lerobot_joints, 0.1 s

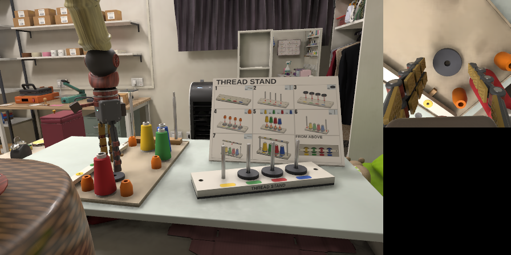R joints -1 13 42 99 0 25 49, 506 6 864, 0 0 -100, -76 -65 0, 72. Torso joints 260. Base. Camera -169 -351 1142, 95 18 -25, 17 -98 -3
{"j1.pos": -0.6, "j2.pos": 13.2, "j3.pos": 42.5, "j4.pos": 99.3, "j5.pos": 0.4, "j6.pos": 25.0, "j7.pos": 49.4, "grip.pos": 54, "t1.pos": 259.5, "forward.pos": 0.0, "left.pos": 0.0, "turn_left.pos": 0.0}

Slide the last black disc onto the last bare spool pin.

{"j1.pos": -0.6, "j2.pos": 13.7, "j3.pos": 42.7, "j4.pos": 99.0, "j5.pos": 0.4, "j6.pos": 24.6, "j7.pos": 49.5, "grip.pos": 54, "t1.pos": 259.5, "forward.pos": 0.0, "left.pos": 0.0, "turn_left.pos": 0.0}
